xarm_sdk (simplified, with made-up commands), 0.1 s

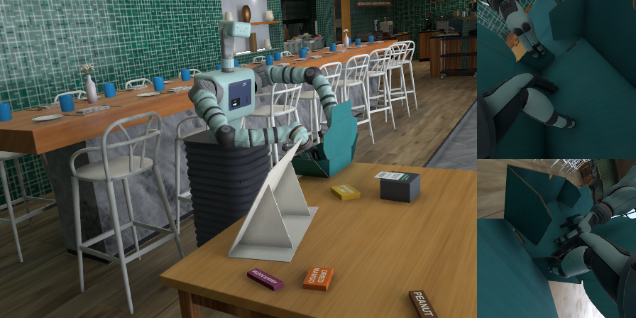R 549 -99 51, 29 2 -96, -6 100 0, 0, tips 11 34 104, 18 44 106, 3 45 105. L 546 43 15, 0 2 -100, -28 96 2, 64, tips 14 -6 106, 18 -81 106, 3 -83 104. Base. Camera 1487 -1826 642, -60 76 -26, 80 60 -10
right.set_servo_cartesian([548.9, -99.4, 50.5, 179.8, 16.7, -176.5])
right.set_gripper_position(0)
right.move_thumb(10.7, 33.8, 104.0)
right.move_index(17.8, 43.8, 105.7)
right.move_middle(3.1, 45.0, 104.7)
left.set_servo_cartesian([546.5, 42.8, 14.7, 179.0, 0.1, -163.8])
left.set_gripper_position(674)
left.move_thumb(13.8, -5.8, 106.1)
left.move_index(18.0, -81.3, 105.5)
left.move_middle(3.2, -83.4, 104.2)
base.move(0.0, 0.0, 0.0)

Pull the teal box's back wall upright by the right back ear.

right.set_servo_cartesian([549.2, -99.1, 47.7, 179.9, 16.1, -176.3])
right.move_thumb(15.8, 49.8, 97.1)
right.move_index(16.3, 30.8, 99.8)
right.move_middle(3.5, 41.0, 103.2)
left.set_servo_cartesian([544.5, 46.8, -0.7, 178.9, -0.2, -164.1])
left.set_gripper_position(776)
left.move_thumb(12.6, 2.5, 104.3)
left.move_index(18.1, -81.8, 105.3)
left.move_middle(3.9, -84.6, 105.0)
base.move(0.1, 0.0, 0.0)
